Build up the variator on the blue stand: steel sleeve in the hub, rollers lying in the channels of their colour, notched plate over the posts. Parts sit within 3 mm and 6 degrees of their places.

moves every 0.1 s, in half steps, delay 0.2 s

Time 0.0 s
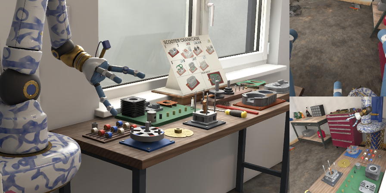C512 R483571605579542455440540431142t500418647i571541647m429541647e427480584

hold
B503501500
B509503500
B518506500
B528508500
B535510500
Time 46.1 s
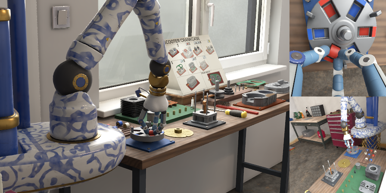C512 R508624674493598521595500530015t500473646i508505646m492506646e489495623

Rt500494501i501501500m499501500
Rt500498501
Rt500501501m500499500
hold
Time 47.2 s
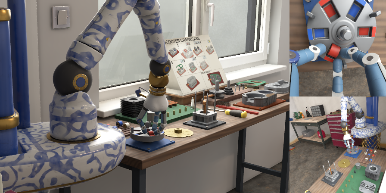C512 R508622675493598521595500530024t500468646i512507646m488507646e487494622

R450450524502476501500
R424468536503476503500
R409492545503476503500
R408510546503474503500
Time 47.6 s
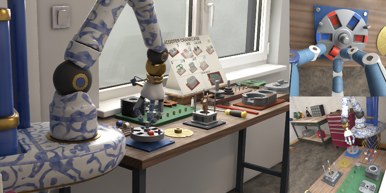C512 R500612678490597521590500543024t500468646i512507646m488507646e480489619

R411526546503474503500
R415536542505476504500
R427540536505476504500
R443538529505476504500
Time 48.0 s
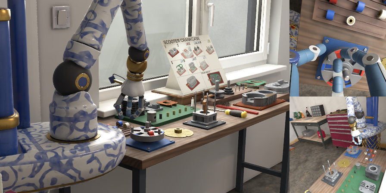C512 R478616689484597521579500561024t500468646i512507646m488507646e478492627

R464530519505478504500
R480522509503482503500
R492516504503490500500
R497508503
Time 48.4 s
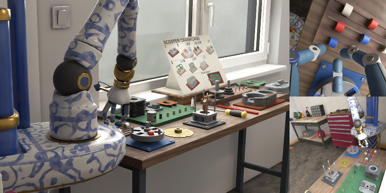C512 R469623694479596520569500572024t500468646i512507646m488507646e481497634

R500504500502500501500
hold
hold
hold
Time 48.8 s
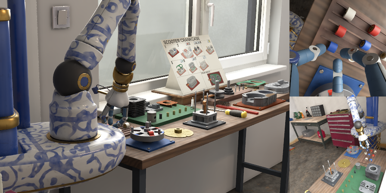C512 R469624694478595520567499574024t500468646i512507646m488507646e482498635

R500512500
R500524500497498500500
R499528502
R496526502500500500500
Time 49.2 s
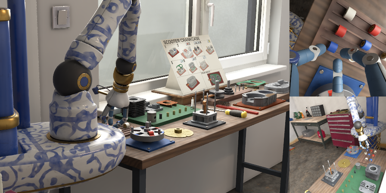C512 R469626694478595520567500574024t500468646i512507646m488507646e483500637

R496520502
R499514502
hold
hold
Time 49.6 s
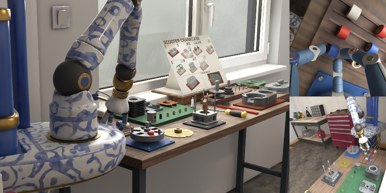C512 R468631695478596520567500574024t500468646i512507646m488507646e484503640

hold
Rt500506501i496498500m504498500
hold
Rt500507500i496498500m504498500
Rt500505500i496498499m505498499
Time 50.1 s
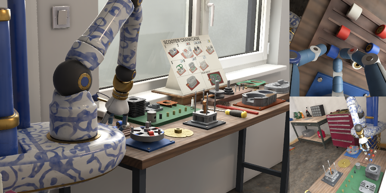C512 R468632695478596520567500574018t500472647i510505646m490505646e484503640

Rt500507499i495497498m505497498
Rt500509498i494496498m506496498
Rt500511497m506495497
Rt500512496i494495497m507494496
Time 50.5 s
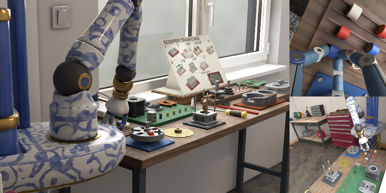C512 R468632695478596520567500574013t500475648i508505647m492505647e484503640

Rt500512495i493493495
Rt500511495i494492495m506492495
hold
hold
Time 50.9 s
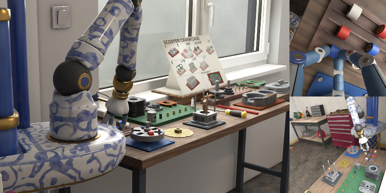C512 R468632695478596520567500574012t500476647i507505647m493505647e484503640

R501492498
R504482498498498499500
R515466497498492493500
R531452494497488485500
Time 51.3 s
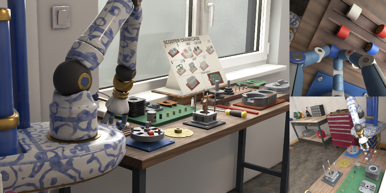C512 R469629695479596519566500575012t500476647i507505647m493505647e484502639

R549442488495484481500
R563440486494480479500
R572442484491478480500
R576448482491478480500
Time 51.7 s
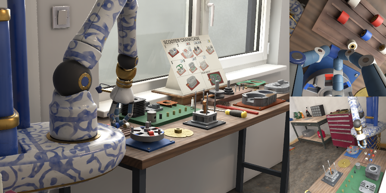C512 R479618692489598514557495582012t500476647i507505647m493505647e477494633

R581454483491480480500
R584462483489480478500
R585480481488478480500
R585498481488478480500e519510505
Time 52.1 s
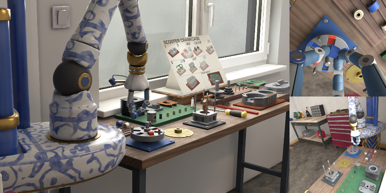C512 R498608688504600506540493591012t500476647i507505647m493505647e475490628

R568526486488480480500
R543548491488480480500
R521548496488482483500
R506536499492486488500
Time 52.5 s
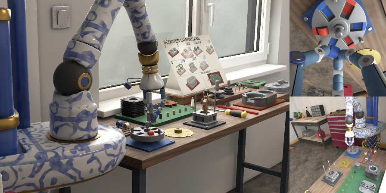C512 R511614685517599498525498597012t500476647i507505647m493505647e478494632

R500520500495492493500
R497510500
hold
R500502500
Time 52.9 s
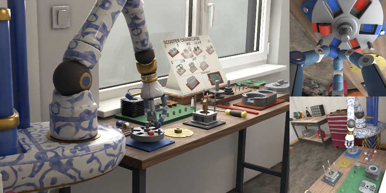C512 R512618684521598496520500598012t500476647i507505647m493505647e478497637

hold
hold
R498506499
R498514499500498500500
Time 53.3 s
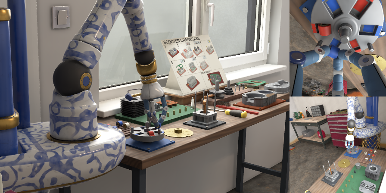C512 R512618685521598496520500598012t500476647i507505647m493505647e478497637

R498520499
R500520500
R500518500
R500514500
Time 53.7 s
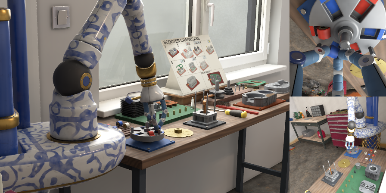C512 R512622684521598496519500598012t500476647i507505647m493505647e478498639

R500508500
hold
hold
hold
